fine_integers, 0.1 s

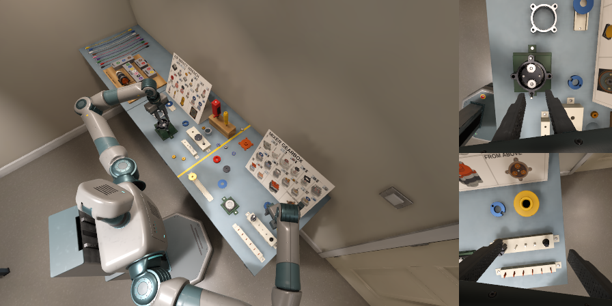R 602 -239 153, 0 0 -100, 0 -100 0, 128. L 312 600 149, 0 0 -100, 92 39 0, 39. Base. Camera 345 -317 1173, 20 45 -87, 91 -42 -1
60195,-23903,15302,31402,-27,-31,12800,31183,60010,14855,17288,26218,-20,3865,0,0,0

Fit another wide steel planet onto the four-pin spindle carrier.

60226,-23906,15268,31409,-24,-33,12800,35504,56097,15057,17507,26074,-41,4150,-1,0,1
